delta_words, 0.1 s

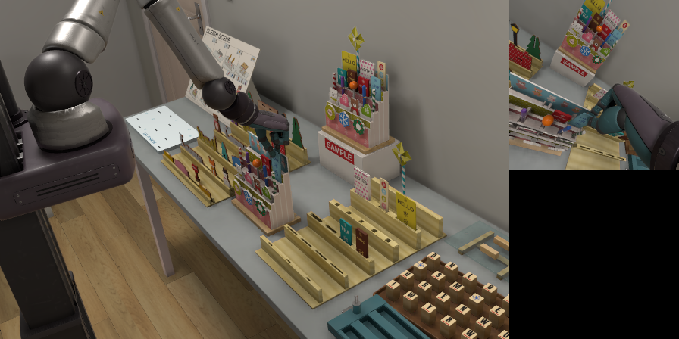R -36 700 1255, 5 100 3, 92 -6 39, 0, tips 15 38 125, 17 50 125, 7 44 67, -10 41 60, -22 41 54. Base. Camera 917, -7 51 86, 99 13 0

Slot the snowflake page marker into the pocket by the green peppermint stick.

R left 3 down 16 near 1 tipaway 3 tipright 5 open 1t501508498i501494498m500500500r500500500l501500500 B500500500
